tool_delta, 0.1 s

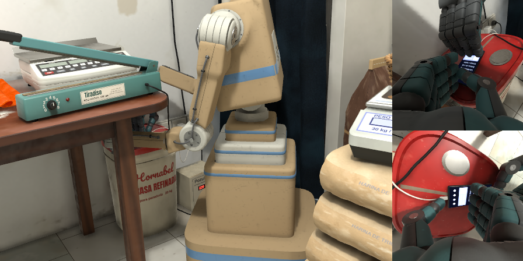R -278 628 1887, -21 94 -26, -56 -33 -76, 60, tips 0 -45 180, 43 40 183, 14 40 183, -14 40 183, -43 40 183. L -339 624 1772, -4 31 95, 91 40 -9, 0, tips 0 10 180, 43 -9 184, 14 -9 184, -14 -9 184, -43 -9 184. Camera 1120, -2 33 94, 100 5 0

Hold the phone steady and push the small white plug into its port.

R501499501494500500482t500513500i500500500m500500500r500500500l500500500 L500501501498503498500t500499500i500502499m500503499r500503499l500502499
